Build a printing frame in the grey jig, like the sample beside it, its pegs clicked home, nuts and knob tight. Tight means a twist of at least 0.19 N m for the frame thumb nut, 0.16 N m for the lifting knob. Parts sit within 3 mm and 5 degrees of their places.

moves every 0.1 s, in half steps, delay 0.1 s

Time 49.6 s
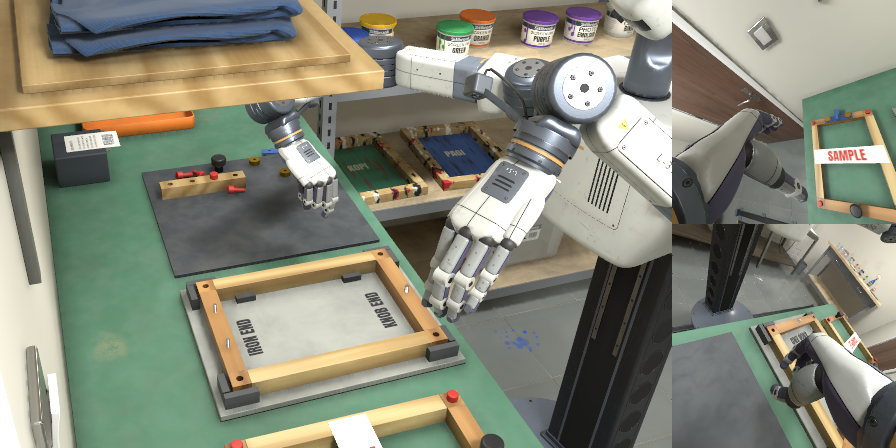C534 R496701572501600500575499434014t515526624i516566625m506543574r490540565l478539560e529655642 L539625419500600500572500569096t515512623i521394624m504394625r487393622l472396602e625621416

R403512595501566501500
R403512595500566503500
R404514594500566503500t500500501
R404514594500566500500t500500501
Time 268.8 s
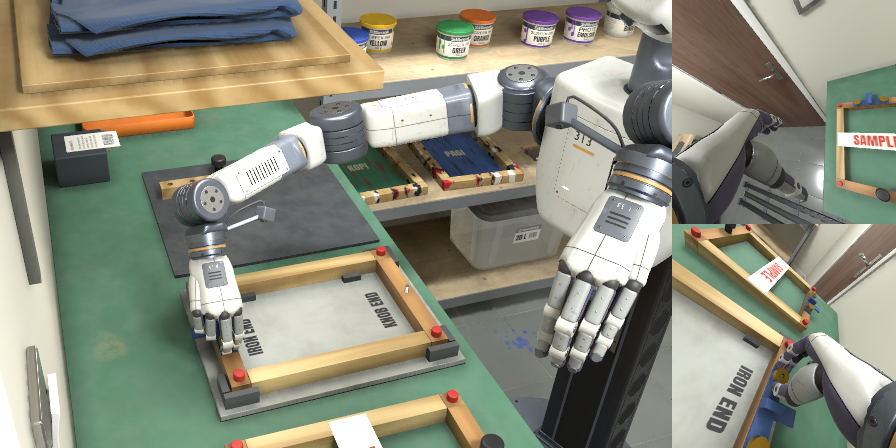C534 R464712488501600501527500404018t516530624i523562625m506563625r491540564l479539558e507660570 L564625403500600500559500581096t515512623i521394624m504394625r487393622l472396602e649620416

R499500501499588501500i499494498m500493497r499500497l501500498
R499500499499582501500t501514496i499493498l500500498
R499500499500580500500r500500497l500500498
R499500501499582499500r500501497l500500498e500498514
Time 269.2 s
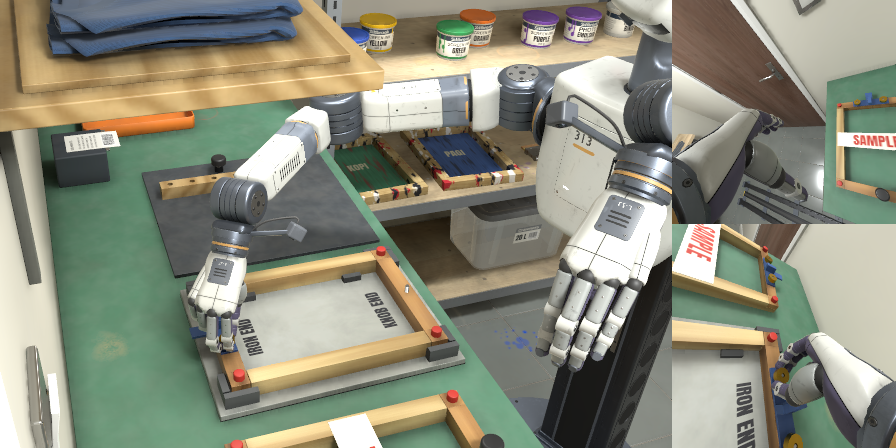C534 R465712488500600501469500405017t515530624i524561625m506564625r490540561l479539555e506658584 L564625404500600500559500581096t515512623i521394624m504394625r487393622l472396602e649620416

R499500501499584499500
R499500501500590500500r500501498l500501498
R499500501501600501500
R499500501500606500500
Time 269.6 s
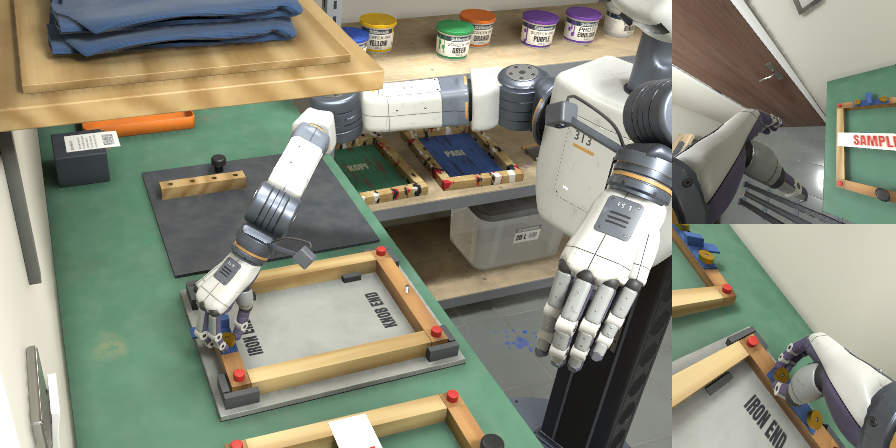C534 R465712488501600500420500440017t515531624i524562625m506564625r490541558l479540552e506657584 L564625403500600500559500581096t515512623i521394624m504394625r487393622l472396602e649620416

R499500501500610500500r500501499l500501499
R499500501500612500500e509504402
R499500501501614501500
R500498503503590500500t501507498i499497499m500496499
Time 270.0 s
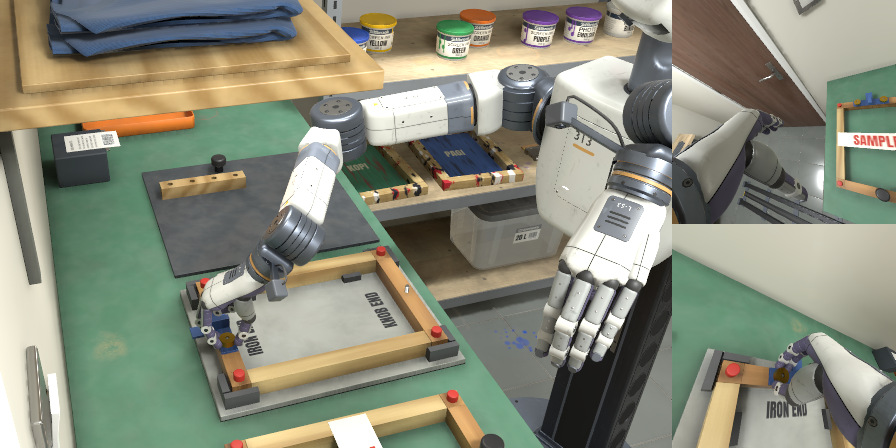C534 R464712488500600499401500513017t515530624i524562625m506564625r490542557l478541551e507659570 L564625403500600500559500581096t515512623i521394624m504394625r487393622l472396602e649620416

R500500503501546499500t500501500i500501500m500500501
R500500503500490500500t500498500i500502500m500502500
R500500503500440500500t500496500i500504500m500504500r500499500
R500500503500410500500i500504500m500505500e481490585
